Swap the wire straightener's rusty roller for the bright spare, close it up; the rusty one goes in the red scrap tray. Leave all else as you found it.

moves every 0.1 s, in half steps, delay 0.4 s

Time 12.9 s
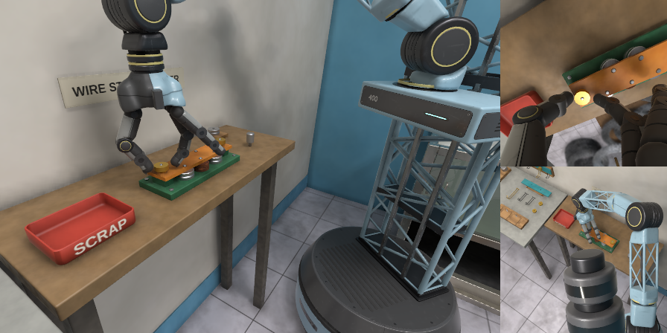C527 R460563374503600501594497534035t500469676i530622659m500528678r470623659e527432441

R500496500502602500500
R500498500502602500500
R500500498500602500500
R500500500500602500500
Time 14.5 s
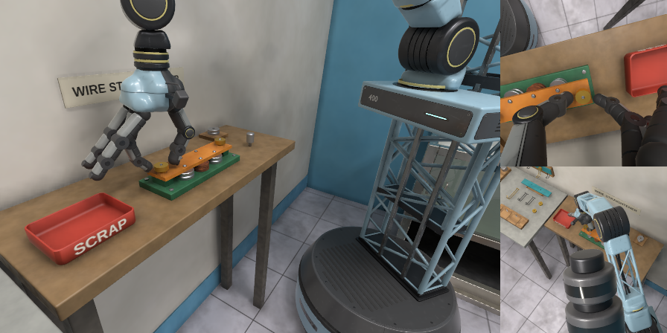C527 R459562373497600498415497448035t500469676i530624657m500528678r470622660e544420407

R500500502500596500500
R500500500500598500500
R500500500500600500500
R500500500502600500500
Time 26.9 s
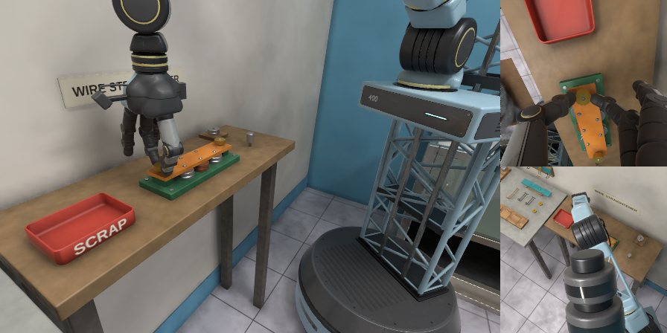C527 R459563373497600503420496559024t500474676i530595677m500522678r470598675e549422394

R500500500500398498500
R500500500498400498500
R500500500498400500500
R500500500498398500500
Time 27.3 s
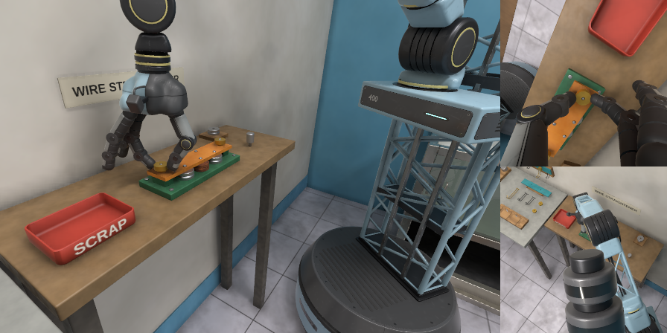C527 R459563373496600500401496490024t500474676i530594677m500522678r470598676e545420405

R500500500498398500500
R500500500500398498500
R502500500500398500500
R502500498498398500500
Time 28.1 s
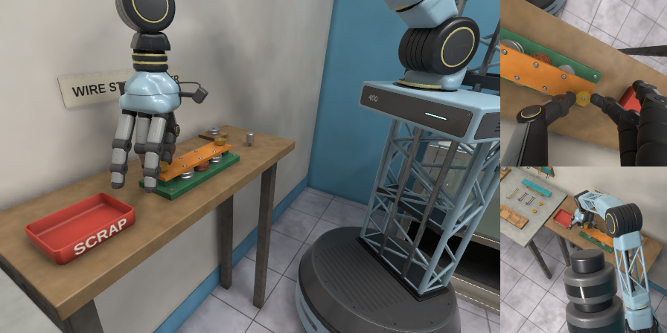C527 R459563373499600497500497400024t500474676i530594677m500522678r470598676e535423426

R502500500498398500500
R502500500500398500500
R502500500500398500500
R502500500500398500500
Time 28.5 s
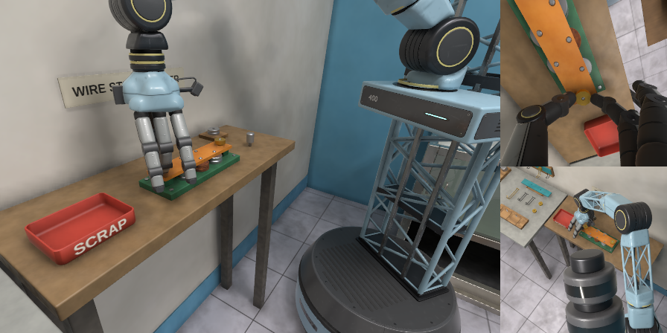C527 R459563373502600497567497426024t500474676i530594677m500522678r470598676e531427434

R502500500500398498500
R502500500500400500500t500508497m500489496
R502500500500408500500t500503499m500495499
R502500500498420500500t500499500m500501500
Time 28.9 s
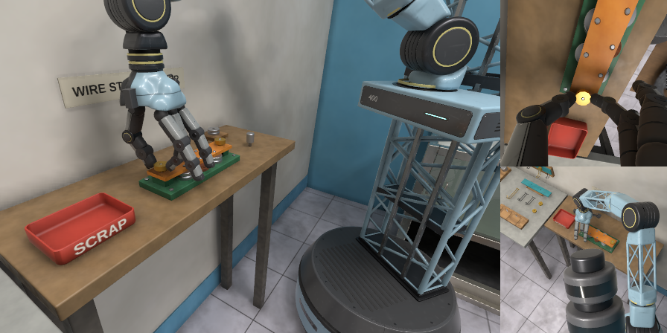C527 R459563373503600500599497490024t500474676i530594677m500522678r470598676e527432441

hold
R500502500500502500500m500501500
R500500500500548500500t500499500m500501500
R500498500500580500500t500498500m500502500
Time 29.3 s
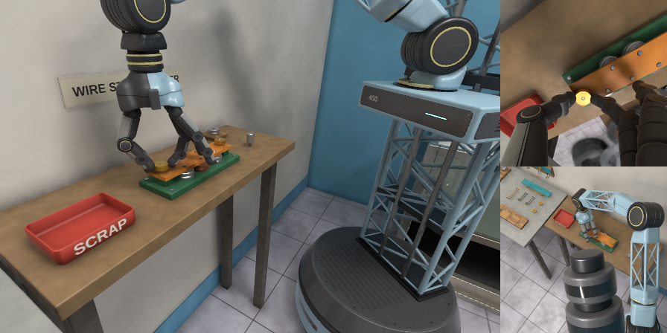C527 R459563374503600502583496556025t500473676i530594677m500522678r470598676e524436447

R500496502500596500500t500496500m500504500
R500496500502600500500t500497500i500511494m500504500r500510494
R500496498502600498500i500517491r500515491
R500496500500598500500i500523486m500502500r500516490
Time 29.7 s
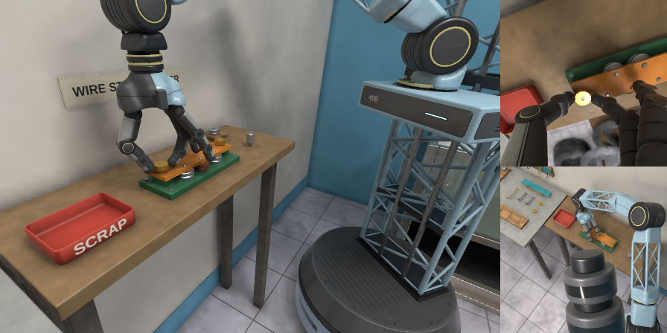C527 R459563373503600501588497548028t500472676i530594677m500524678r470598676e525435445

R500496502500598500500r500515489
R502498500500600500500i500512491r500513490
R500500498500602500500i500508493
R500500500502600500500r500506495
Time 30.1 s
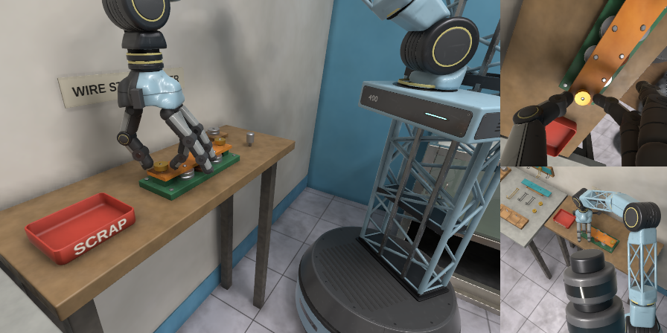C527 R459562373504600499597496478035t500469676i530607670m500527678r470608670e528430438

R500498500502600500500i500503497
R500498500500598500500i500505496
R500500500500598500500
R500500502500598500500i500503497
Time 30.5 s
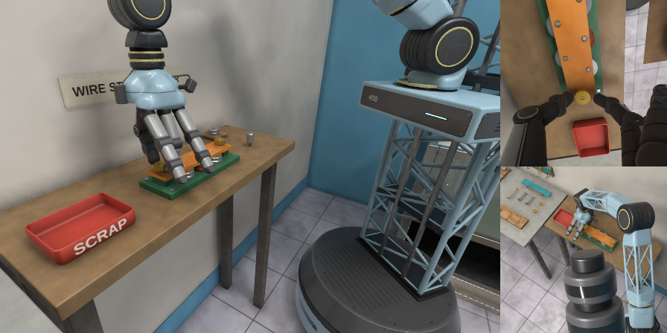C527 R459562373502600497558496419036t500469676i530622660m500528678r470623658e533425431

R500500500502598500500
R500498500502598500500
R500498500502598500500
R500500500500598500500
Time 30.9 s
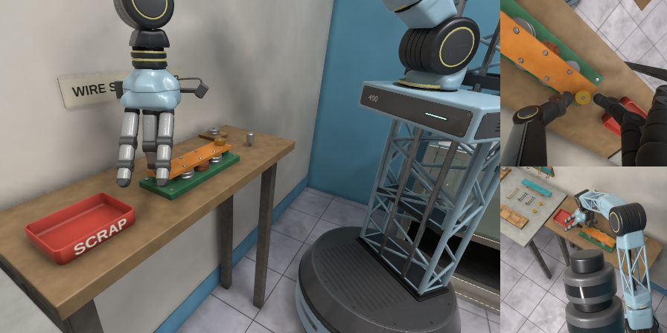C527 R459562373500600496491496401036t500469676i530625657m500528678r470624658e537422422

R500500500500598500500
R500500500502598500500
R500500500502596500500
R500500500502596500500
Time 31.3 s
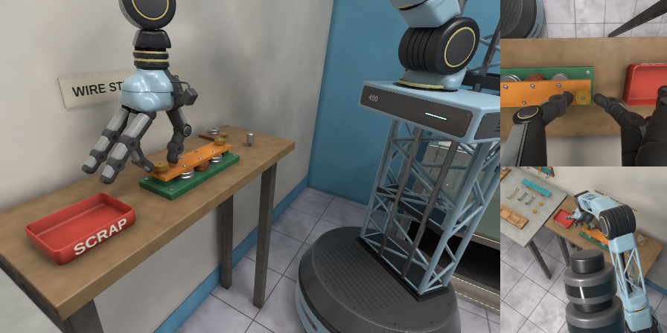C527 R459562373498600498428497431036t500469676i530625657m500528678r470624658e542420412

R502500502502598502500
R502500500502598502500
R500500498500598500500
R498500500500598500500
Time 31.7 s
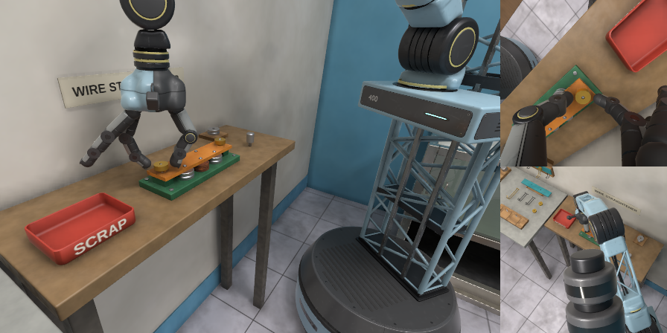C527 R459562373497600500400497494036t500469676i530625657m500528678r470624658e546420402

R500500500502598500500
R502502500502600500500
R502504500500602500500
R500504502500604500500
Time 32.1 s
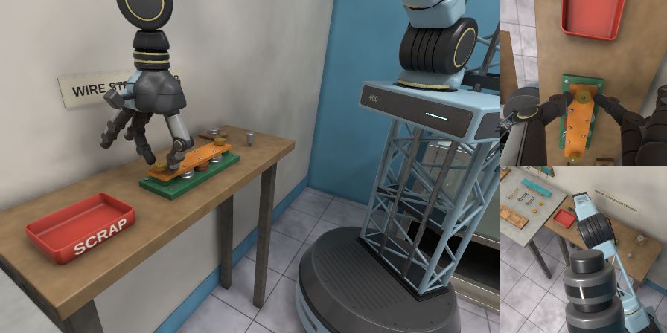C527 R459562373497600502421497561036t500469676i530625657m500528678r470624658e550422392

R500502500502602500500
R500502498502602500500
R500502500502602500500t500503500m500497500
R500504502502602500500t500506500m500495500
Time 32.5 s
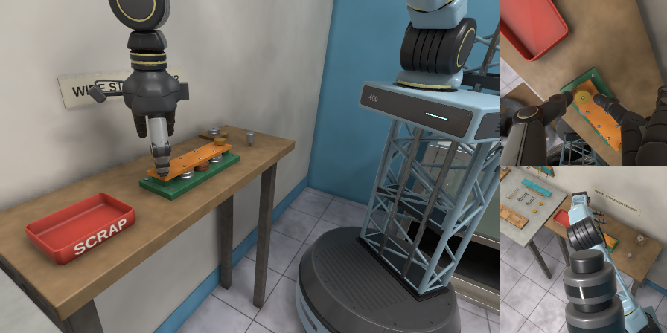C527 R459562374500600503482497598036t500469676i530625657m500528678r470624658e553426382

R500504500500590500500m500495500
R500502500500554500500t500505500m500495500
R500500502t500501500m500499500
R500500502500502500500t500505498i500498502m500494498r500499500
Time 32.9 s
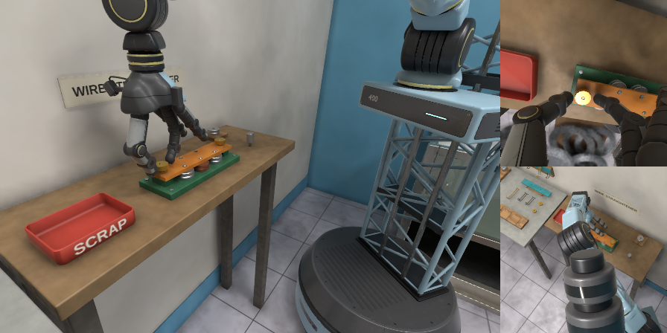C527 R459563374502600503553496584034t500470676i530625657m500527678r470624658e555431374

Rt500508497i500493506m500489496r500496503
R502500500500494500500t500512496m500483494r500493506
R502500500500468500500t500513495i500492506m500482493r500493505
R500498500500438500500i500492506m500482493r500494504
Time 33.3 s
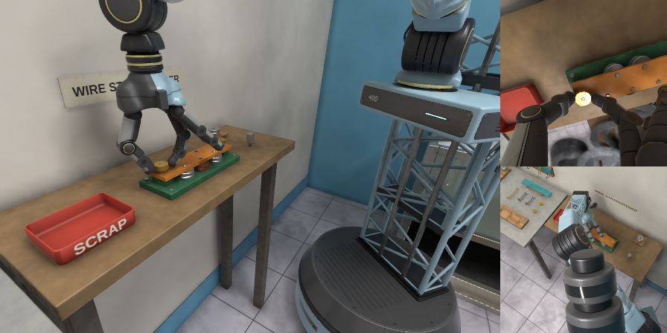C527 R459563373503600502578496562027t500473676i530625657m500523678r470624658e555433371

R500498502500414500500t500514495i500492506m500481493r500495504
R500498500500402500500i500492505r500492505
R500498502500398500500i500492505r500492505
R500498500500398500500i500492505r500495503
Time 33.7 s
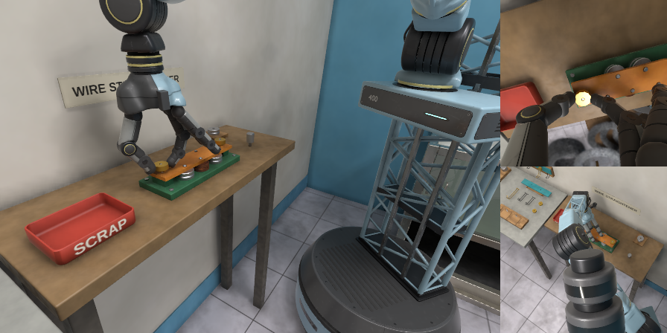C527 R459563373503600503569496573023t500474676i530617663m500521677r470614666e555432374

R500498502498398500500i500492505r500495503
R500498502498398500500i500492505r500496502
R500498500498396500500
R500498500500396500500
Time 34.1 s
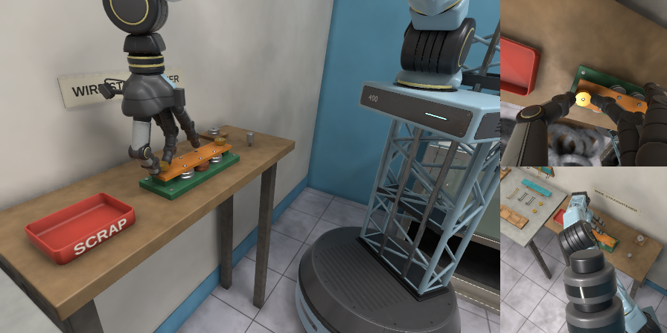C527 R459563373500600504506496600023t500475675i530607670m500521677r470605672e553427381

R500498500500398500500i500499500r500497501
R500498500498402500500
R500498500498402498500r500497501
R500498500500402498500i500498501r500496501
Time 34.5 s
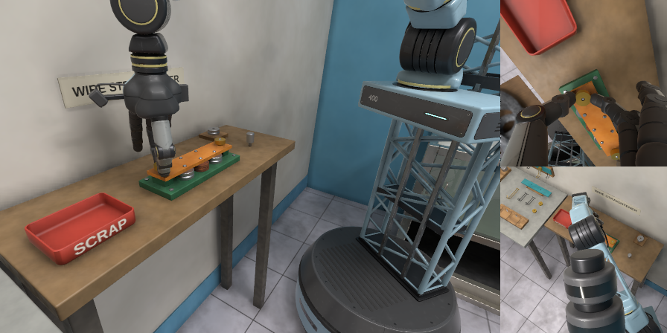C527 R459563373497600503436496577023t500475675i530599675m500521678r470601674e550423391

R500498500500402500500
R500498500498402500500
R500498500498402498500
R500500500498402498500
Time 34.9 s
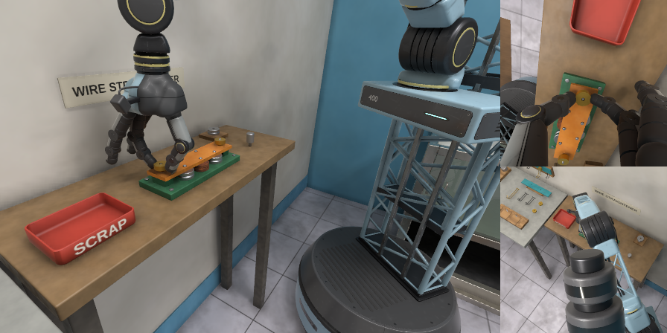C527 R459563373496600501401496516023t500475675i530598675m500521677r470597675e546421401

R500498500498402500500
R502498500498402500500
R502498500500402500500
R500498500500402500500
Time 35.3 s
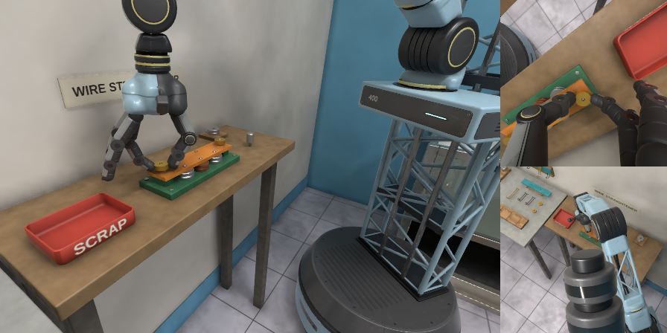C527 R459563373497600499415497448023t500475675i530596676m500521677r470594676e542420412

R500498500500400500500
R502498500498398498500
R502498500500398498500
R500498500500398500500
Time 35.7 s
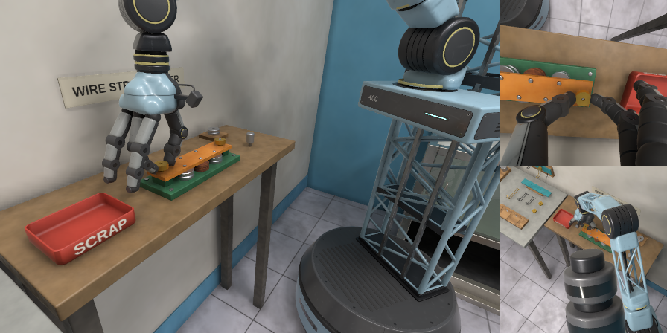C527 R459563373498600497469496405023t500475675i530596676m500521678r470594676e537422422

R500498500498398500500
R502500502498398500500
R500500500500398500500
R502498500500398500500
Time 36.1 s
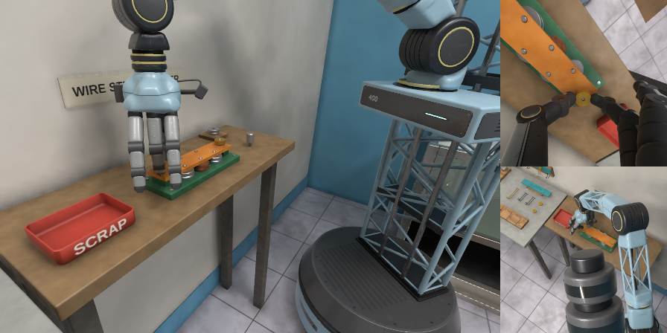C527 R459563373501600497541497409023t500475675i530596676m500521678r470594676e532425431

R500498500500400500500
R500498500498404500500
R502498500500412500500
R500498500500428500500
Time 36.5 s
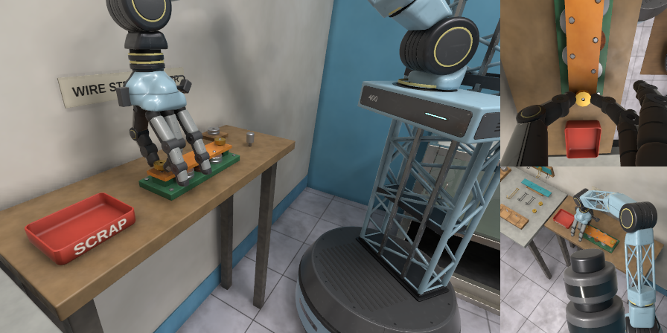C527 R459563373503600499592497460023t500475675i530596676m500521678r470594676e528430439

R500494500500460500500
R500490500
R500482500
R502480500500500500500
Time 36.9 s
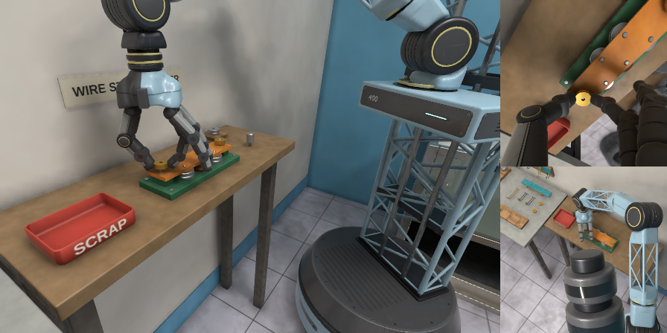C527 R459562374503600501597497526023t500475675i530596676m500521678r470594676e525434444

R500486500
hold
hold
R500500500500504500500
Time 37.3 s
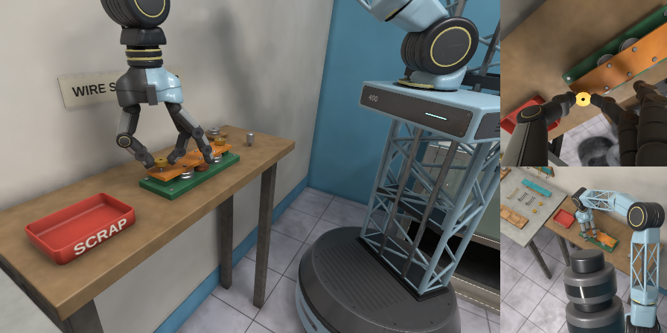C527 R459560374503600501593497536022t500475675i530596676m500521677r470594676e526433445

R500494500500516500500
R500488498500534500500
R501478496500558500500
R503474495500578500500
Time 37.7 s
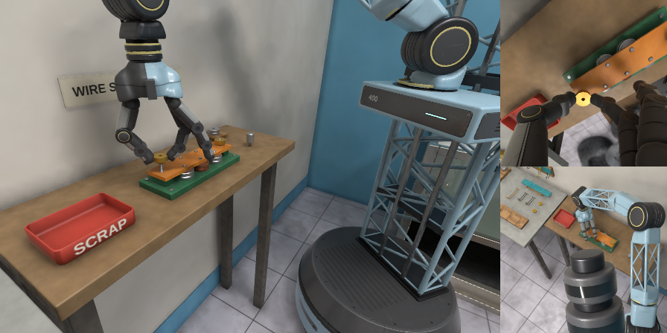C527 R459559374503600501593496537022t500475675i530596676m500521677r470594676e526433445

R505474487500590500500
R507478479500594500500
R508488473500596500500
R508496471502594500500
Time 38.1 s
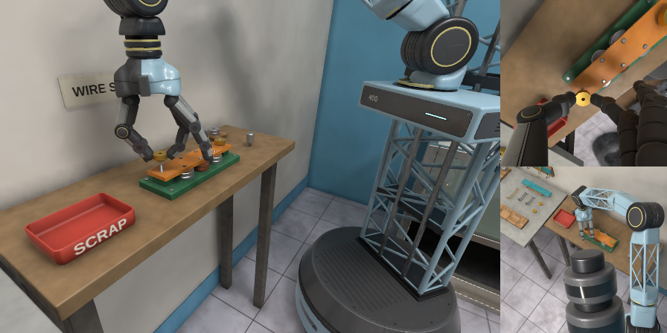C527 R459556373504600500600496507022t500475675i530596676m500521677r470594676e529428442

R504504472502594498500
R494506470500594500500
R485506474500596500500
R479506483500598500500
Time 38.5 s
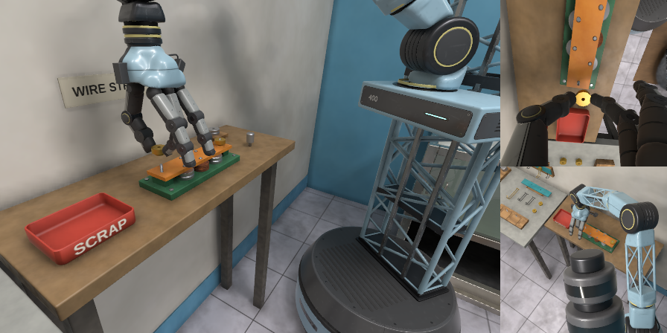C527 R461552369503600498582496442022t500475675i530596676m500521677r470594676e534423433

R474508490500598500500
R473514494502598502500
R476520497502596500500
R482526496500596500500
